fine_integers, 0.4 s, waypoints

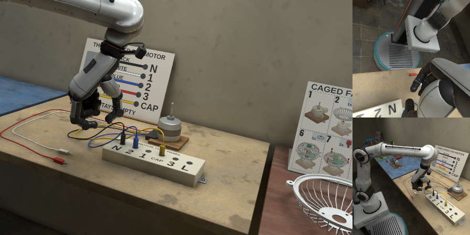R 473 -275 111, 30 -13 -94, -72 61 -32, 8, tips 24 45 155, 25 88 157, 9 62 106, -14 57 94, -30 55 85. Base. Camera -211 -757 444, 88 35 -33, 40 -91 13
47318,-27532,11082,-12398,26184,-3755,821,2435,4541,15489,2520,8798,15660,905,6187,10564,-1385,5729,9373,-3013,5547,8457,0,0,0

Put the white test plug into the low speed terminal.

45758,-19849,8880,-18274,25671,-5717,796,2450,4479,15447,2534,8837,15621,901,6137,10577,-1393,5730,9431,-3003,5584,8426,-3,-1,0
